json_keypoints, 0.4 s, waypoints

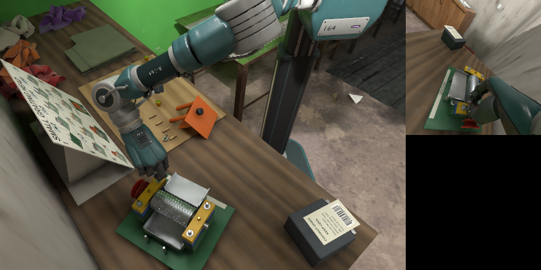R 436 -536 947, 4 -3 -100, 80 60 2, 7, tips 15 34 124, 24 53 125, 6 58 125, -10 43 56, -22 42 51. Base. Camera 837 -440 1556, -64 4 -77, 8 100 -2
{"arm": {"points": [430.8, -533.0, 1066.7, 425.3, -544.3, 946.6, 446.6, -528.2, 947.1], "thumb": [14.9, 33.9, 124.2], "index": [23.5, 53.5, 125.3], "middle": [6.0, 57.7, 125.3], "ring": [-10.4, 42.5, 56.0], "little": [-21.9, 41.8, 51.0]}, "base": [0.0, 0.0, 0.000]}

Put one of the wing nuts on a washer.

{"arm": {"points": [432.1, -531.8, 1057.1, 429.3, -541.1, 937.0, 445.3, -529.1, 937.4], "thumb": [14.9, 43.2, 121.5], "index": [22.4, 49.9, 124.0], "middle": [5.7, 52.0, 123.1], "ring": [-10.6, 42.7, 56.1], "little": [-21.5, 41.8, 51.0]}, "base": [-0.1, 0.1, 0.000]}
